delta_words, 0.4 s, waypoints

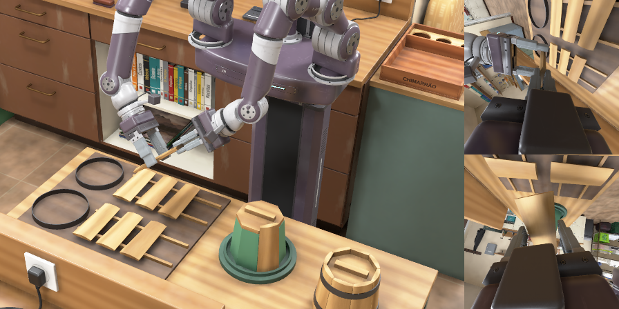R -154 1155 1571, 51 70 -51, 40 33 85, 64. L -93 1110 1562, -78 61 12, 48 71 -51, 9. Base. Camera 2149, 2 59 81, 100 -3 0

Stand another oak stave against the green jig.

R left 4 up 6 away 4 tipaway 0 L near 1 tipnear 1 tipright 3 close 9 B500500500
